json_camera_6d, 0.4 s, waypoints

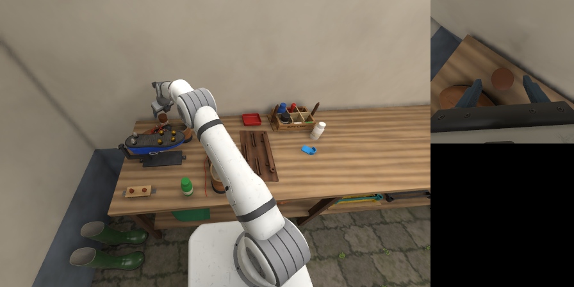R -306 -182 988, -34 29 90, 72 -53 44, 76. Base. Head -5 50. Camera 761, 0 -64 -77
{"arm": {"position": [-0.306, -0.182, 0.988], "rotation": [-0.604, -0.797, 0.028, 0.721, -0.531, 0.445], "gripper": 0.076}, "base": [0.000, 0.000, 0.000], "head": [-0.086, 0.874]}

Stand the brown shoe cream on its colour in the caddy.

{"arm": {"position": [-0.315, -0.165, 1.024], "rotation": [-0.603, -0.798, 0.024, 0.721, -0.531, 0.444], "gripper": 0.064}, "base": [0.000, 0.000, -0.001], "head": [-0.086, 0.874]}
